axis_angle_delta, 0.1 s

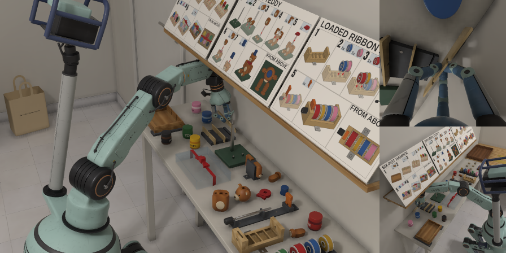R 663 199 55, 24 -11 -96, 95 -17 26, 0, tips 0 -9 146, 5 5 145, -5 5 145. Base. Camera -404 -1370 1065, 43 76 -48, 87 -49 0

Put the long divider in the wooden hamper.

position: -0.8 3.5 1.3; rotation: 0.49 -0.87 -0.01 13.2; gripper: 2.6; thumb: 0.0 2.4 -1.5; index: -2.6 -1.6 -2.2; middle: 2.6 -1.7 -2.3
